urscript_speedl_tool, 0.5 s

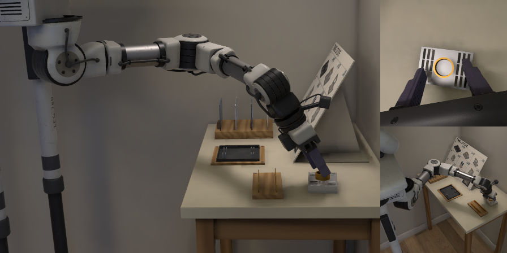R 277 446 1392, 48 87 7, 14 0 -99, 57. Base. Camera 495, -1 24 97, 100 5 0

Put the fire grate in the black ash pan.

speedl(in_tool([0.003, -0.003, 0.024, 0.02, 0.01, -0.01]), a=5)
rq_move(122)
set_base([0.000, 0.000, 0.000])
